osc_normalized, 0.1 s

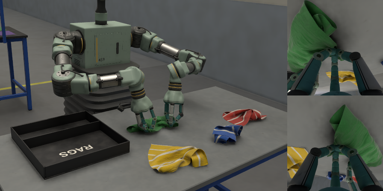R 536 -61 24, 20 20 -96, -36 93 12, 0, tips 0 -6 146, 4 3 147, -8 6 146. L 545 70 22, 19 -19 -96, 35 93 -12, 0, tips 0 7 146, 6 0 147, -8 -6 148. Base. Camera 1580 -873 655, -75 56 -34, 59 81 4

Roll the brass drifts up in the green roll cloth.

[0.007, -0.001, 0.000, 0.000, 0.000, 0.000, 1.00, 0.000, -0.091, 0.044, 0.106, 0.059, 0.069, -0.091, 0.053, 0.063, 0.007, 0.000, 0.003, 0.000, 0.000, 0.000, 1.00, 0.000, 0.088, 0.044, 0.106, -0.059, 0.072, -0.100, -0.056, 0.069, 0.000, 0.000, 0.000]
